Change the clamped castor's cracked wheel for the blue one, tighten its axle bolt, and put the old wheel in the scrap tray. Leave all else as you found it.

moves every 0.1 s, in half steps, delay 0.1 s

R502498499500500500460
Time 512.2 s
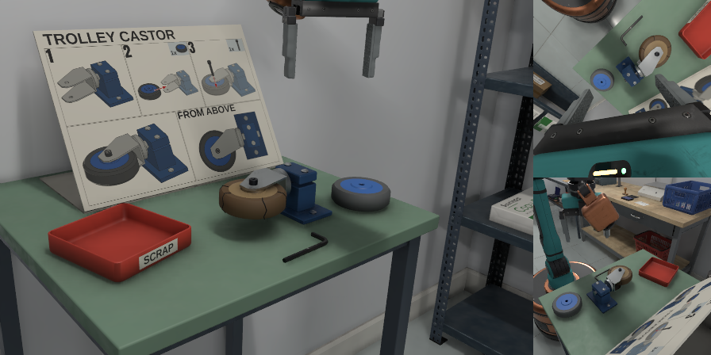C520 R524533456500600500404500472110

R501502494500494500460
R499508491500486500460
R497520483500472500500
R494532475500456500500
R490548466500438500500
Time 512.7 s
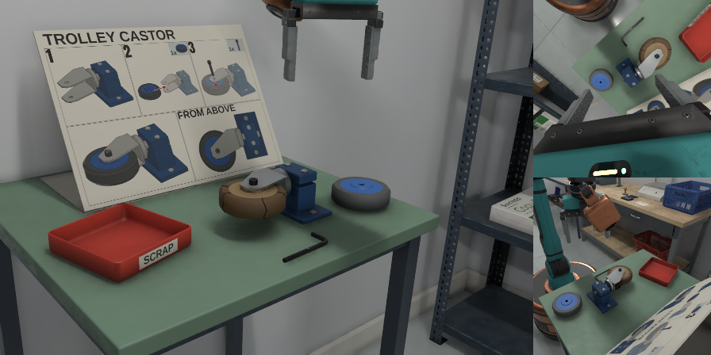C520 R524535455500600500405500467110

R488560458500422500460
R484576449500404500460
R482588441498388501464
R479598433498374501500
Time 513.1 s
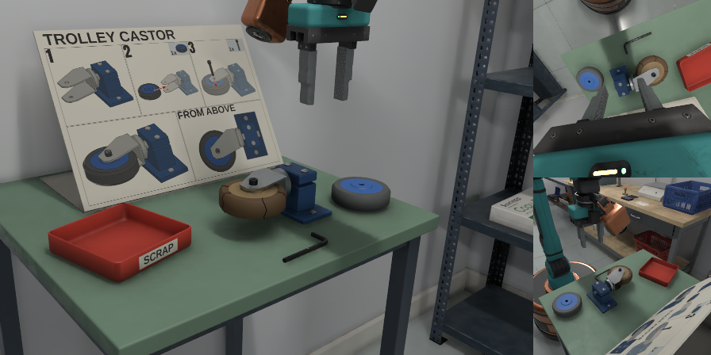C520 R522543450501600500423501436042

R479604428499364503500
R478606427499362503500
R479606428498362501500
R479600433498372501500
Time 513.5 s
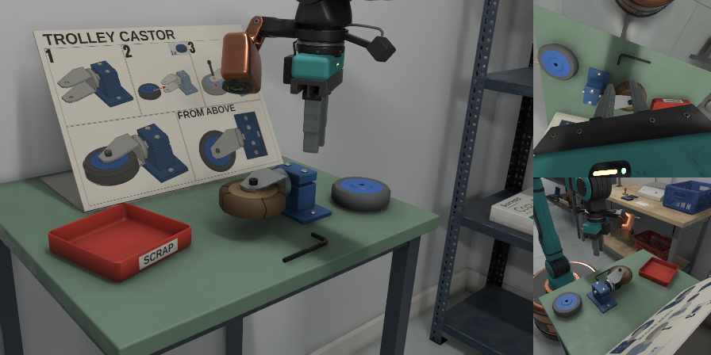C520 R518560438500600500487500401026

R482590438500382500500
R485578446498400501500
R487564454500414500500
R489550464498434501500
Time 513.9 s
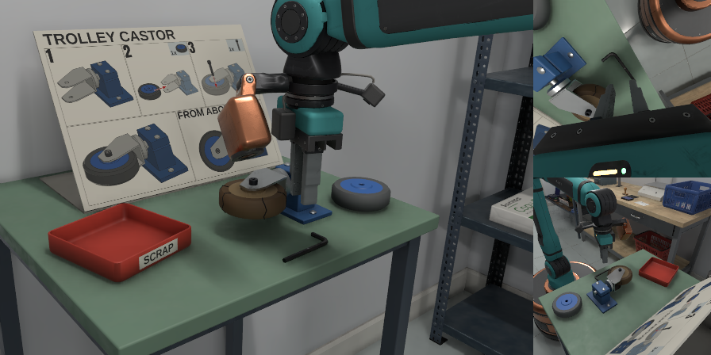C520 R515574429500600500546500411026

R493536474498450501500
R496524482498468501500
hold
hold
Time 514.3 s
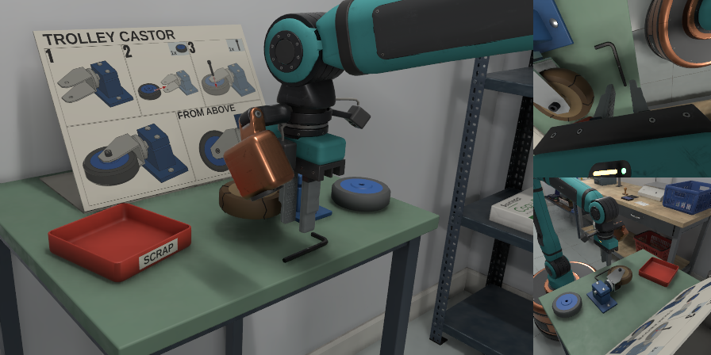C520 R514580426500600500567500426026

hold
R502498499
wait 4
R503496498
hold
hold
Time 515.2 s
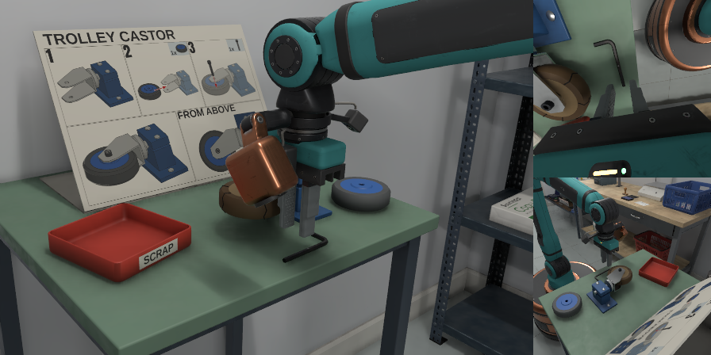C520 R514580425500600499569499427026

hold
hold
R499512498
R499528498503500501500
R499544498
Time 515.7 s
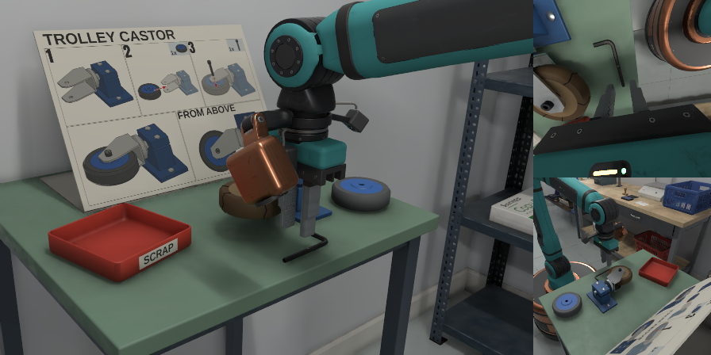C520 R514581425500600499569499427026

R499550498
R502546499
R502540499
hold
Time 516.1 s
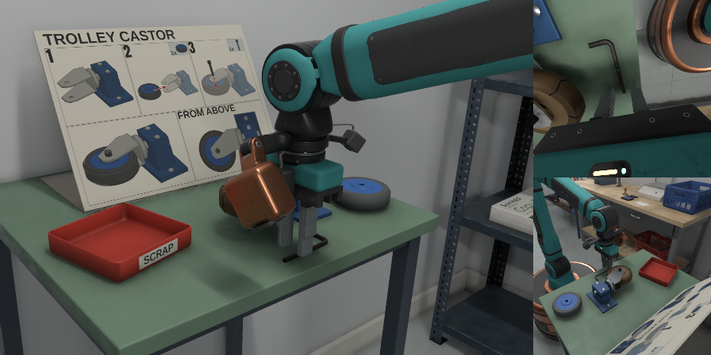C520 R513589425500600500569500427026

hold
hold
R502500499
R502498499500500500474
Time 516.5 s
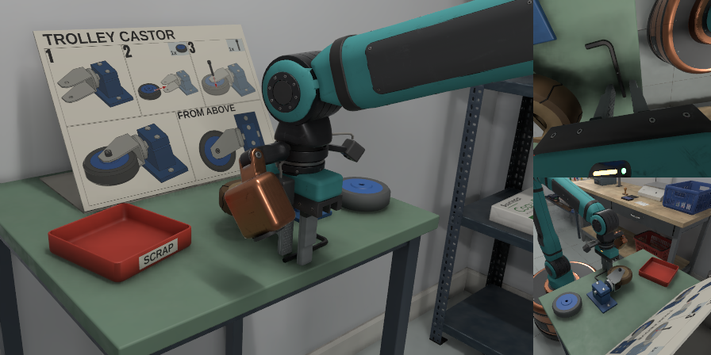C520 R514590425500600501569500427026

hold
hold
hold
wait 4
R499478498500506507500
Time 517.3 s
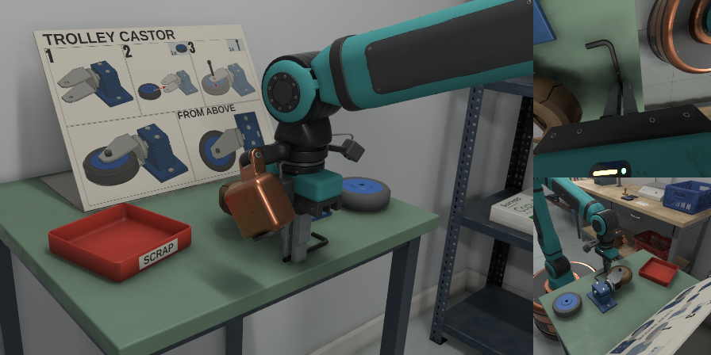C520 R514591425500600500569500427006

R499456498501514513500
R494418499502528525500
R493390500502540537500
R490372504501550547500
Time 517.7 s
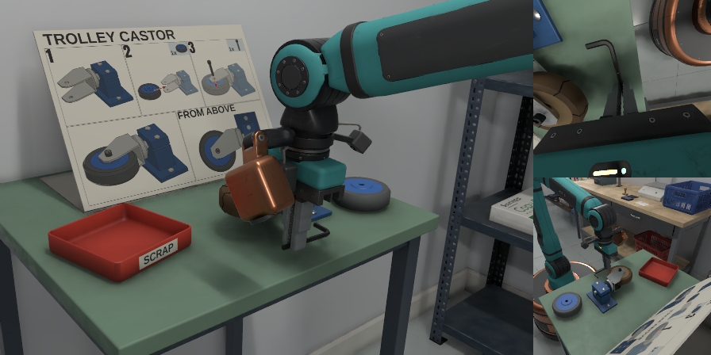C520 R513582425491600501560506420006

R490370506500558552500
R493398511496564557500
R492432517491568557500
R494460520488570560500
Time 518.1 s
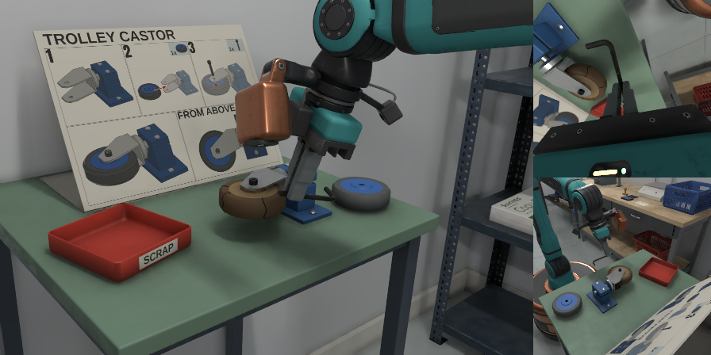C520 R511567426469595506534517408006

R493476523486570561500
R494482525486570561500
R497482525486568561500
R498482527485568559500
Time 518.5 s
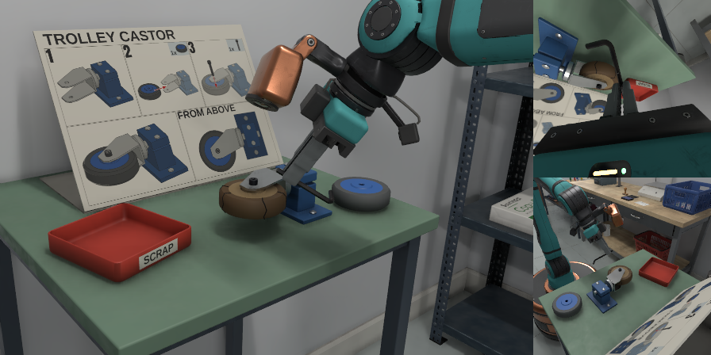C520 R510563430445582515494514401006

R500482526483568560500
R500482526479566560500
R500484526477564562500
R503484527479562556500
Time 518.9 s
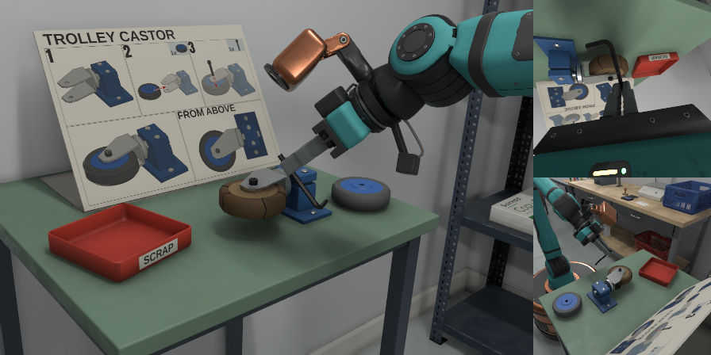C520 R510560435429562532455495411006

R504486526481560552500
R507486522482558547500
R506488520480556548500
R502494511474556552500
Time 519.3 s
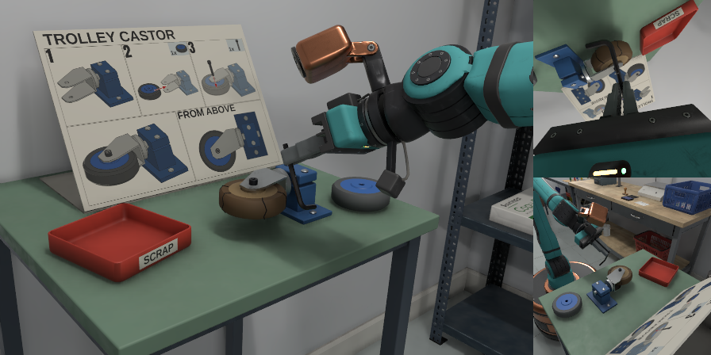C520 R510558438427548548435472429006

R501500509470556557500
R507484522485550552500
R517464539502546544500
R517464539500544545500
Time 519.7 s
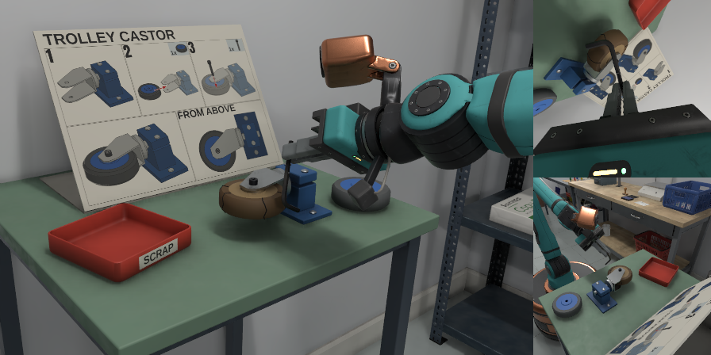C520 R510558440430536561430449450006

R513480528489544554500
R506494517479542565500
R504496514478542570500
R506490517481544571500
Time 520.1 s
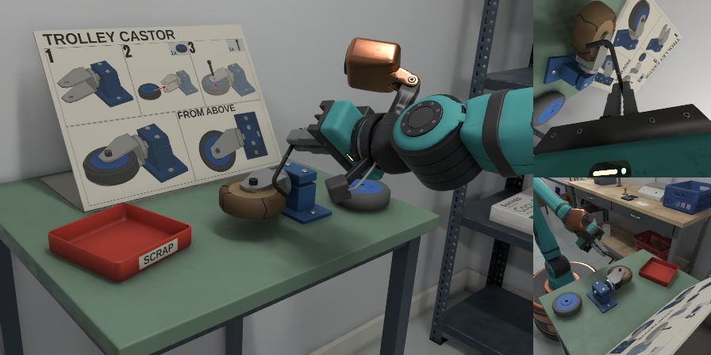C520 R512554445437521575438428468006

R509486522483548570500
R513486525483552570500
R516488525483554570500
R516512521485552566500
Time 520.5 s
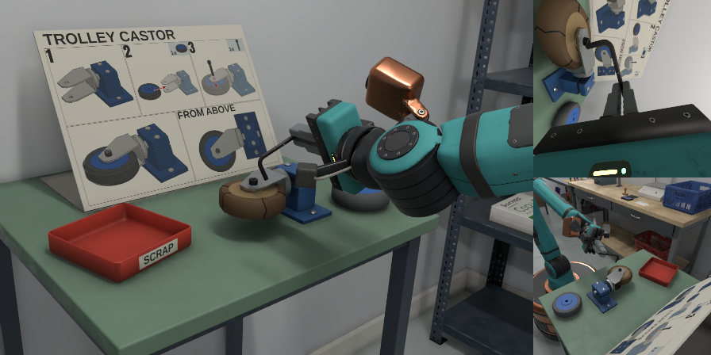C520 R514553449452508587463408488006

R514540515489548561500
R511554507493540549500
R508546502497532537500
R506528499499522524500
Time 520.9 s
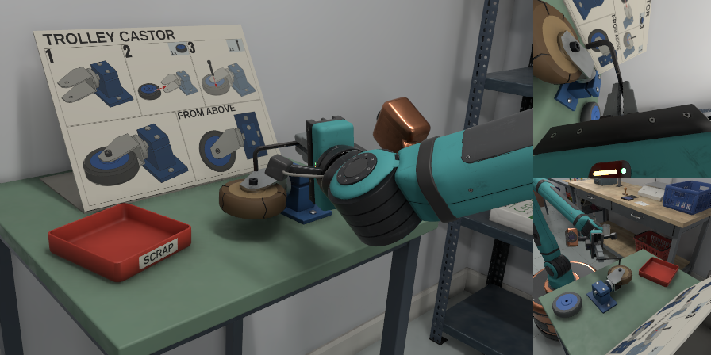C520 R516558451475501597494400500006

hold
R502504499
hold
hold
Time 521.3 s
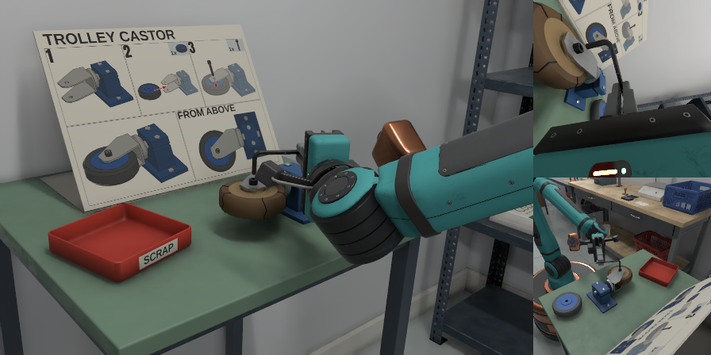C520 R516560451480500598500400500006

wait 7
R502500499
R502504496500502500500
R502508496
R502510496
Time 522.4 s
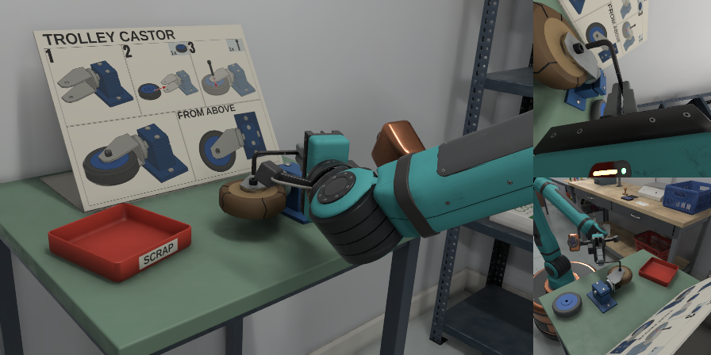C520 R516561451480500598500400500006

R501510497
R502510499
R502508499
R502506499
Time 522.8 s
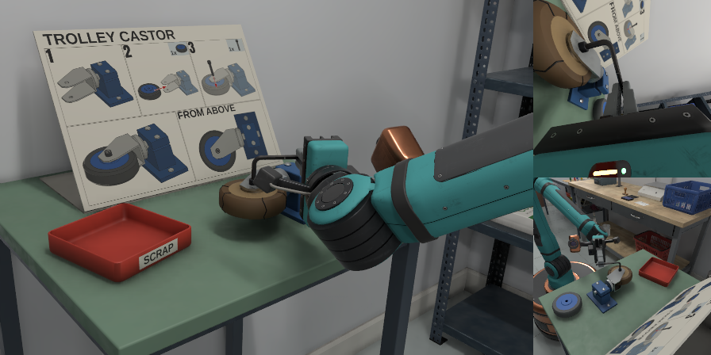C520 R516562451481500598500400500006

hold
hold
hold
hold
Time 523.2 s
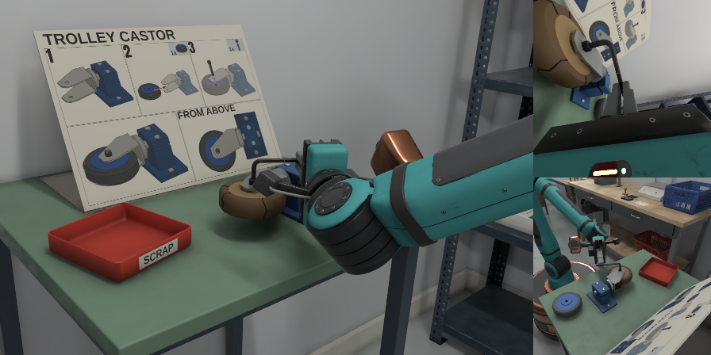C520 R516563451481500598500400500006

R499496503500492500500
R498496508499484498500
R497496514500474500500
R494496520500466500500
R491498522500458500500
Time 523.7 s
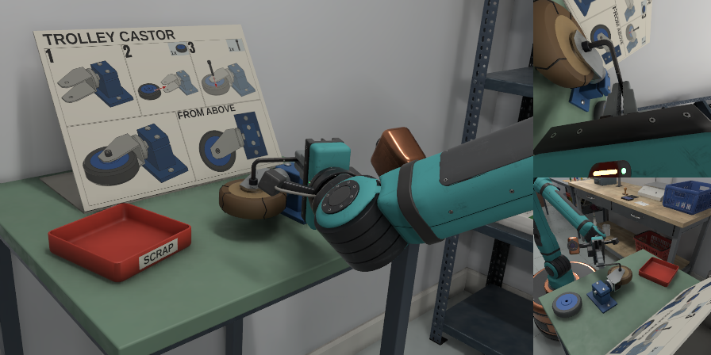C520 R516563452473501596499400501006

R489498528500454500500
R486498527500452500500
R486498527500452500500
R485498526500456500500
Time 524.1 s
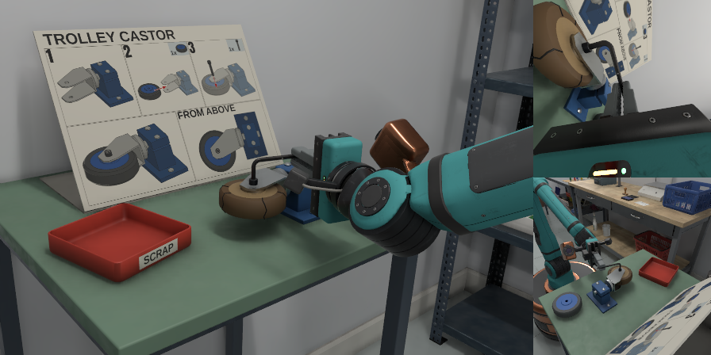C520 R514563455453501588499400500006

R485500526500458500500
R486500523501462502500
R488500519501468502500
R491500513500476500500
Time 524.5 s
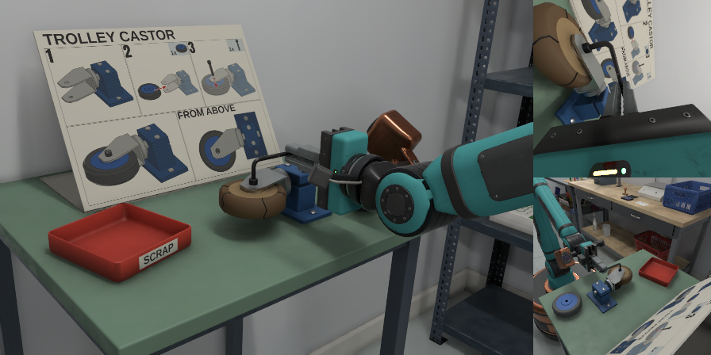C520 R511563459433501575499400500006

R495500508500484500500
R499498503500494500500
R505496497500506500500
R507494496502512499500
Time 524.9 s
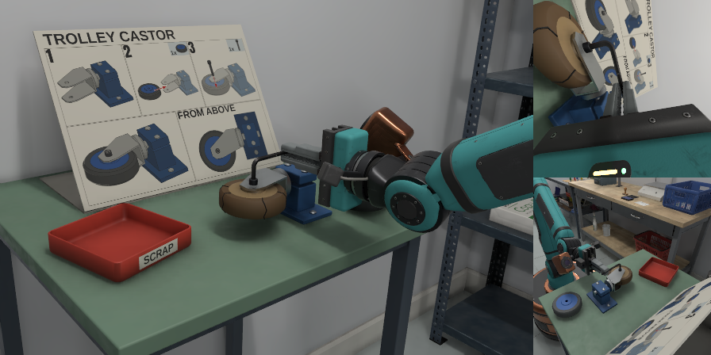C520 R510563460425501567499400501006

R507490496
R505486497
R503480498
R502478499
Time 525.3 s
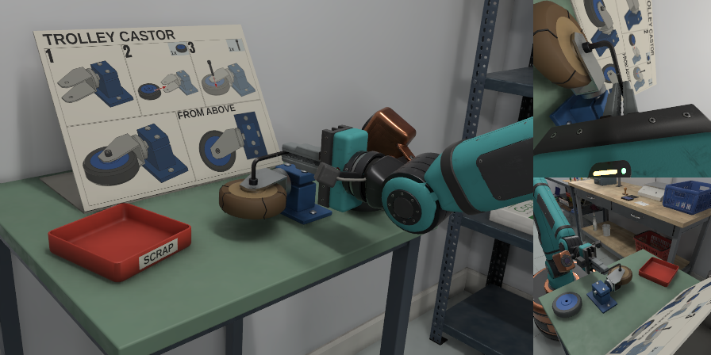C520 R510563460429501570498400500006

hold
hold
hold
hold
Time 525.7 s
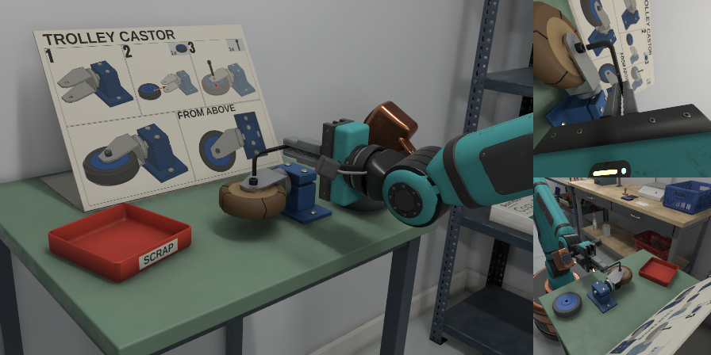C520 R511561460429501571499400500006

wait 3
R501498497
hold
hold
R501480497502500492500
R501458497507500481500
R501432497516502466500
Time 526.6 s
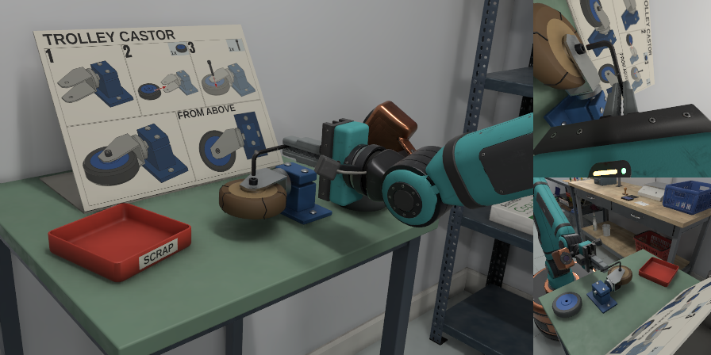C520 R510560460429502571497400500006

R502418496525502454500
R502430492530500443500
R502452485532498435500
R496476474536492426500
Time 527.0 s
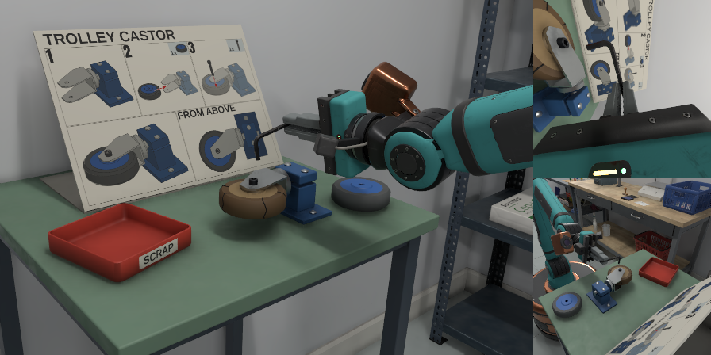C520 R510550459431510572474404488006

R494494468537486420500
R503526467520486426500
R514554473502490435500
R514558473498488437500
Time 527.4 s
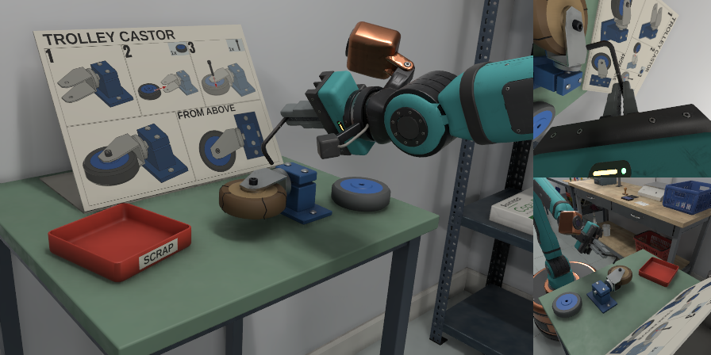C520 R510548456433523571445421473006

R504542469508480434500
R495526465516468428500
R493522462518462427500
R495528463515460429500
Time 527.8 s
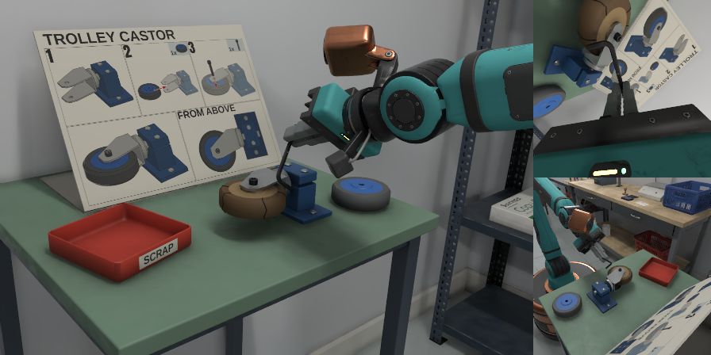C520 R511556452439543567424444466006

R500532462511458431500
R502536461509456431500
R503538460509452428500
R503538460509446428500
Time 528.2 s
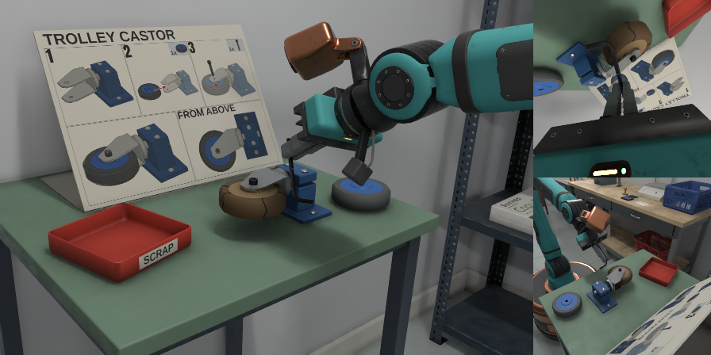C520 R511562446446562557419481444006

R503538460510440430500
R504538457507434432500
R504538457505432433500
R504540457502430435500
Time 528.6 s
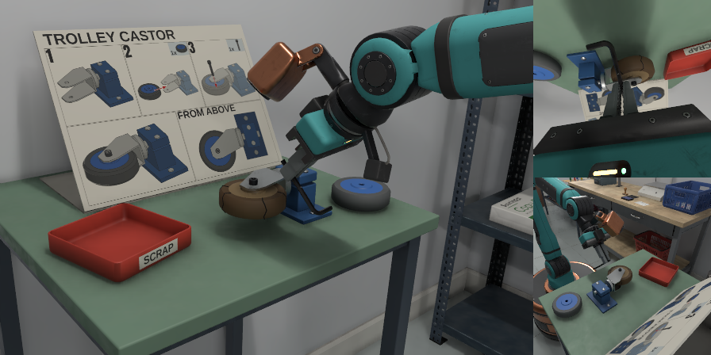C520 R511567441455576547435508425006

R504538457501428438500
R504536457499424442500
R507536458495422447500
R507534458492418450500
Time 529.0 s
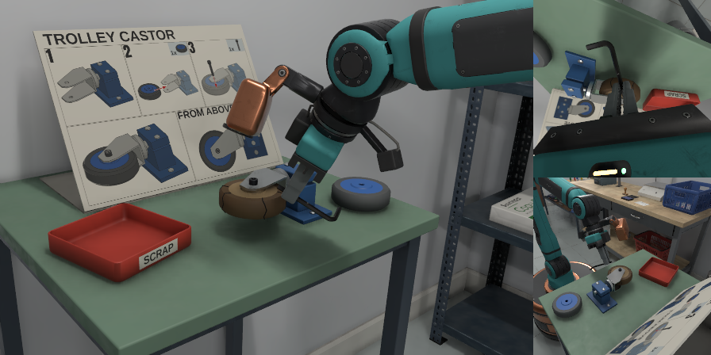C520 R511573435467588534471525407006

R507534458489418453500
R505542459487416454500
R507554462486418455500
R507562470483420458500
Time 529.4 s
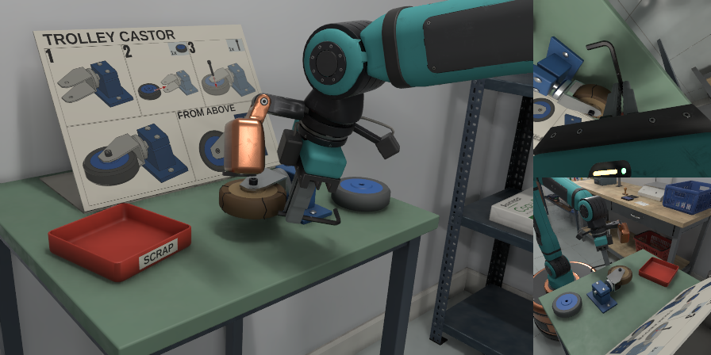C520 R512578429480596519518522404006

R508560479482426464500
R506550487483436473500
R505534492486450481500
R504520495490466488500
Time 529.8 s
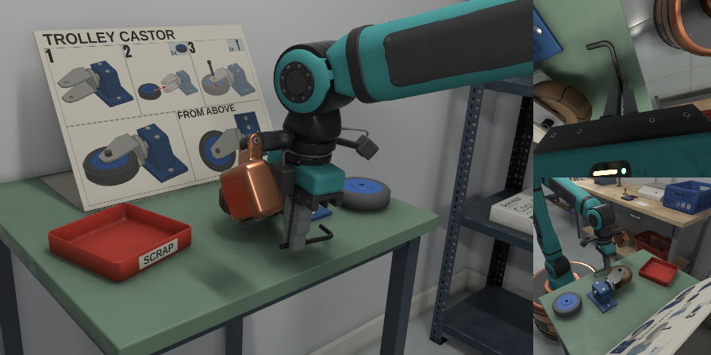C520 R513588426496600504560506420006

R505508497493480493500
R503502498497490495518
hold
hold
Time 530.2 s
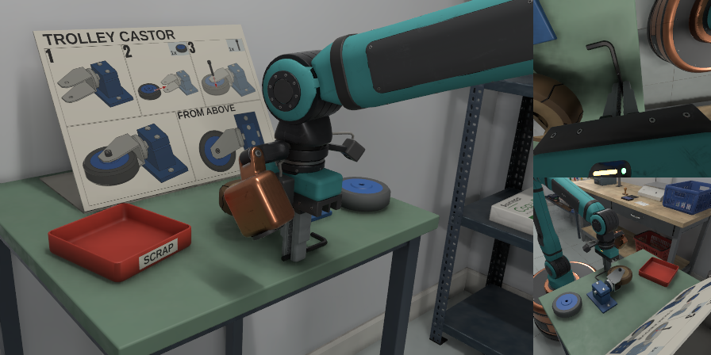C520 R513590425500600500568500427016

hold
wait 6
R503486498500510500500
R503474498500522500500
R502452499501538502500
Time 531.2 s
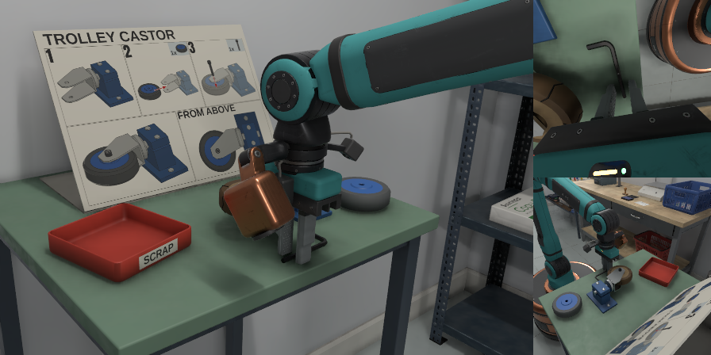C520 R513590425500600500568500427024

R503434501501554502500
R499418503501574502500
R498412504500592500500
R493428511500610500500
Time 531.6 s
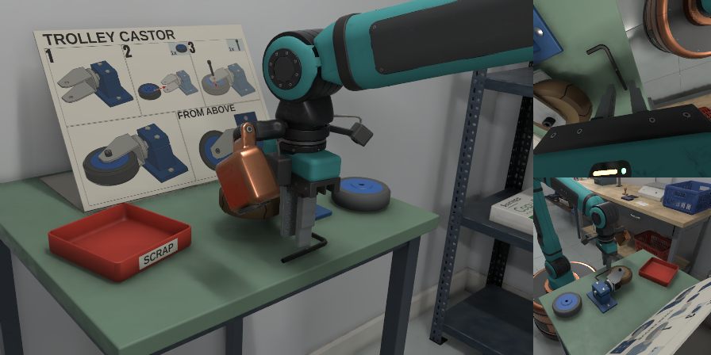C520 R514582425500600500550500413024

R487450517500626500500
R484472524500638500500
R482482528500644500500
R480486529500646500500
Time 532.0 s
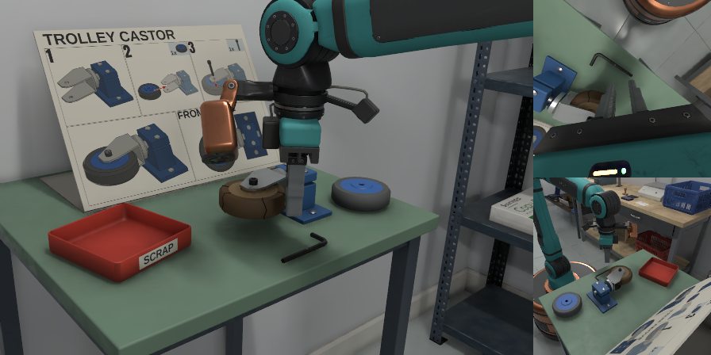C520 R512573428500600500483500401024

R480486529500648500500
R480486529500648500500
R479486530502650499500
R479488530502650499500
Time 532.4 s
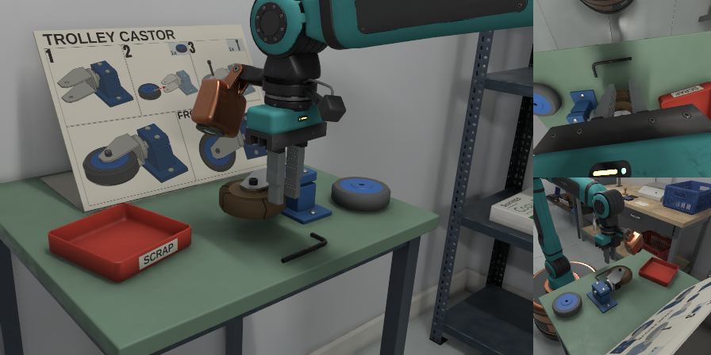C520 R509572432500600499426500433024

R479486530502650499500
R480488529500648500500
R480486529500648500500
R480486529500648500500
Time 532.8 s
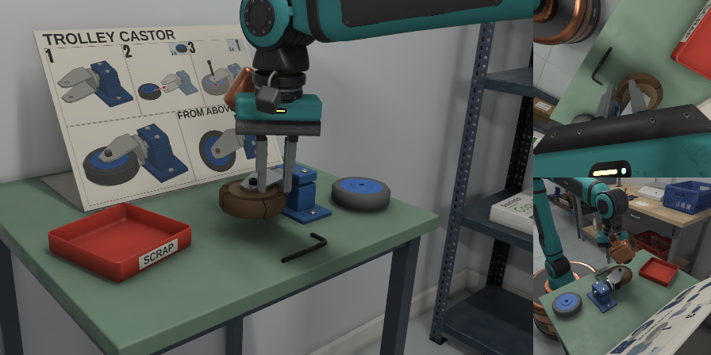C520 R505570437500600499401500513024

R480486529502648499500
R481486531502650499500
R481486531502648499500
R480486529500644500500
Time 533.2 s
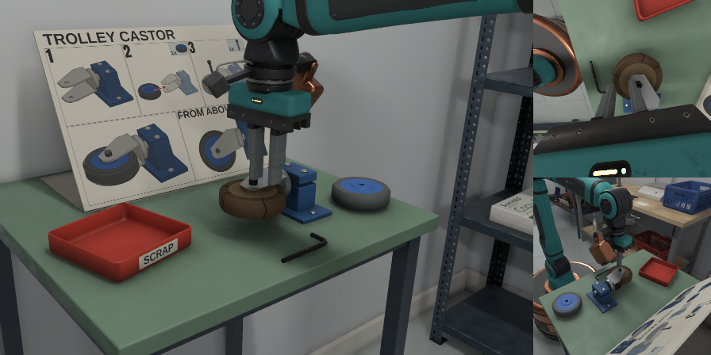C520 R502568442500600500437500578024

R482488528500636500500
R485498521500624500500
R491508515500610500500
R495516508500594500500
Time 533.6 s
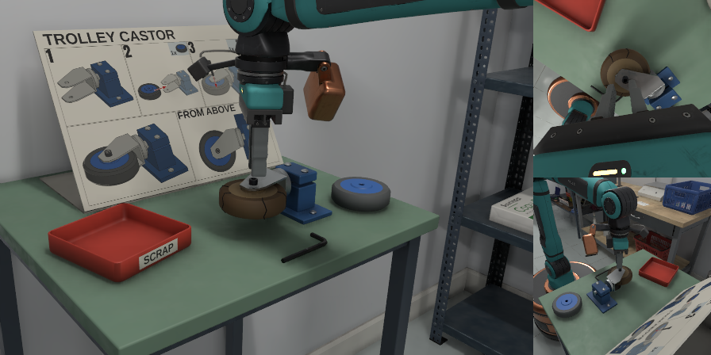C520 R499567446500600500501500600024

R498522504500580500500
R501524502500562500500
R502520499500546500500
R502512499500528500500
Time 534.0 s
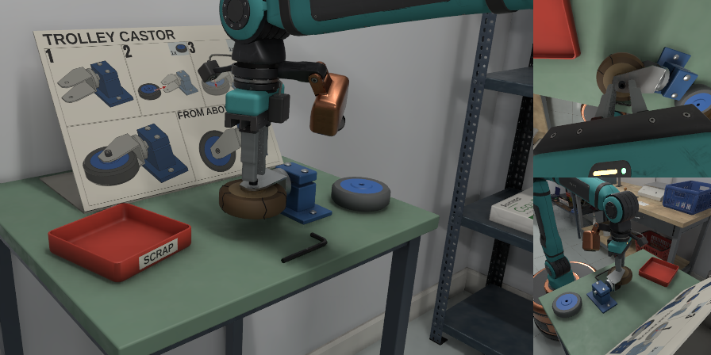C520 R498570447500600500538500592024

hold
hold
hold
hold
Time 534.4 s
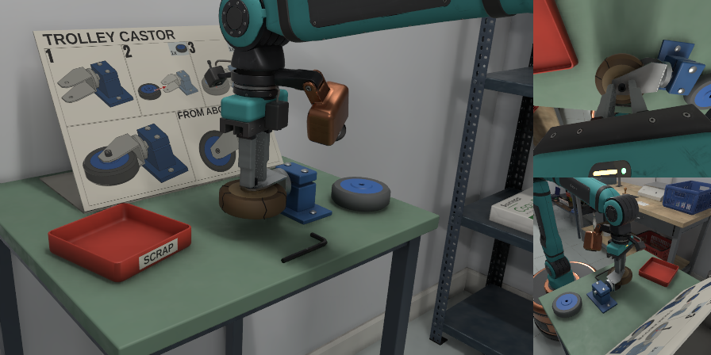C520 R498572447500600500549500587024

hold
R503498498500500500476
R503498498501492502500
R503498498501454502500
R503498498500408500500
